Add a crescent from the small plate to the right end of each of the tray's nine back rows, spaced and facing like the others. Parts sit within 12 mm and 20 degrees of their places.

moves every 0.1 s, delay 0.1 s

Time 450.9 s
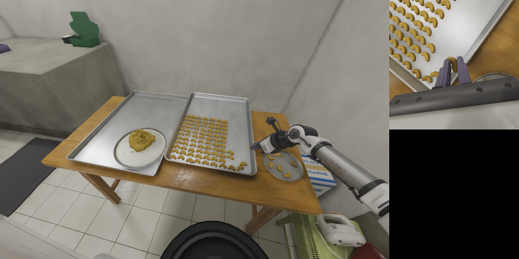C544 R569633365467582547581499559015e597569247

R462518519500492500500
R472518515500493500500
R483514509500495500500
R489509505500496500500
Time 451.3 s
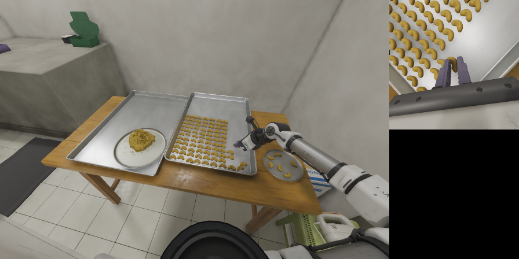C544 R554641373462582542573500568015e596573263

R496504502
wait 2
R500500500
R499501501
R496504504
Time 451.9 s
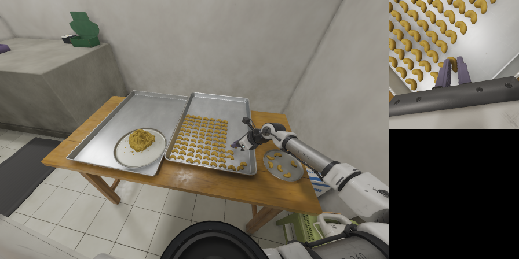C544 R553642374461582542572499569015e596574264

R494507507
R494512507
R496515505
R498512502
